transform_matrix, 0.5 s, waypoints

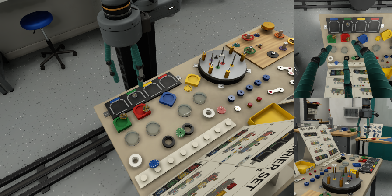R 497 -289 210, 0 0 -100, -67 74 0, 75. Base. Camera 908 -438 616, -58 27 -77, 51 86 -8
matrix: -0.741 -0.671 -0.003 0.497 -0.671 0.741 0.003 -0.289 0.000 0.004 -1.000 0.210; gripper: 0.075
base: 0.000 0.000 0.000

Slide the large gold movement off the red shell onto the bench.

matrix: -0.741 -0.671 -0.003 0.498 -0.671 0.741 0.003 -0.287 0.000 0.004 -1.000 0.116
